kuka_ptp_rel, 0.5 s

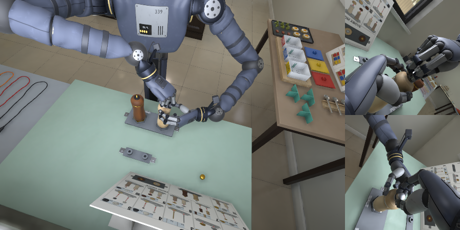R joints 107 21 -112 124 62 -42 56, 379 62 185, 0 0 -100, 45 89 0, 11, tips 15 33 124, 24 58 125, 7 60 126, -10 43 56, -22 42 51. L joints 21 53 -53 104 154 -42 -19, 382 66 150, -50 -86 0, -86 50 0, 46, tips 15 -15 124, 24 -76 125, 7 -77 125, -10 -43 56, -22 -42 51. Torso joints 770. Base. Camera 788 42 711, -55 8 -83, 1 100 9

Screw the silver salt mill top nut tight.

R: PTP_REL {A1 -3.89, A2 -14.68, A3 6.53, A4 -0.20, A5 -2.33, A6 -41.85, A7 55.64}
R: GRIP(0.0)
L: PTP_REL {A1 0.01, A2 0.07, A3 0.02, A4 0.12, A5 0.01, A6 0.06, A7 0.05}
L: GRIP(31.6)
